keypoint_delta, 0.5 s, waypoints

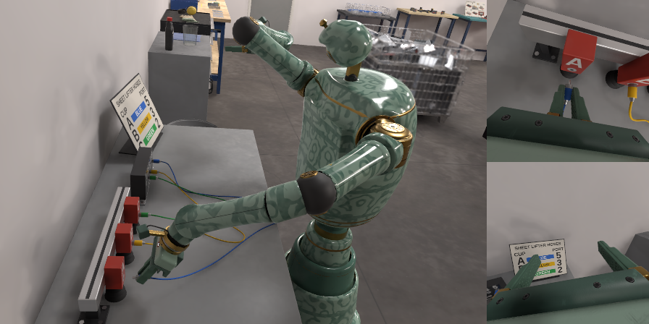R -9 352 1659, -94 16 30, 25 -25 94, 110. L -175 744 723, -55 83 -6, -10 0 100, 14. Base. Camera 813, 5 48 88, 99 -10 0

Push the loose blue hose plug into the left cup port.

R499500500 L476498497503501488500501515 B500500500
